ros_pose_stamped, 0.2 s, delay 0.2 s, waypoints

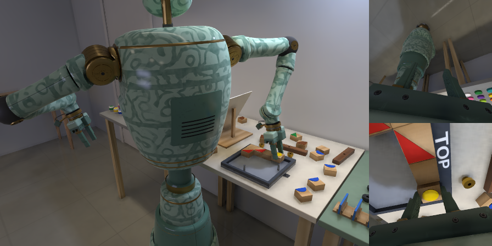R -90 -455 49, -27 -9 -96, 31 -95 0, 43. L 308 305 143, -16 -30 -94, 87 -50 0, 58. Base. Camera -792 339 628, 84 -39 -38, -44 -90 -4
right_pose: {position: {x: -0.0903, y: -0.4555, z: 0.0491}, orientation: {x: 0.977, y: 0.156, z: -0.141, w: 0.023}}
right_gripper: {position: 0.0429}
left_pose: {position: {x: 0.3078, y: 0.3051, z: 0.1425}, orientation: {x: 0.852, y: 0.494, z: -0.148, w: 0.088}}
left_gripper: {position: 0.0581}
base: {forward: 0.0000, left: 0.0000, turn_left: 0.000}

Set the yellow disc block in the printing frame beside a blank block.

right_pose: {position: {x: -0.0848, y: -0.4585, z: 0.0400}, orientation: {x: 0.978, y: 0.154, z: -0.138, w: 0.021}}
right_gripper: {position: 0.0549}
left_pose: {position: {x: 0.3072, y: 0.3052, z: 0.1428}, orientation: {x: 0.852, y: 0.495, z: -0.148, w: 0.087}}
base: {forward: 0.0000, left: -0.0001, turn_left: 0.000}
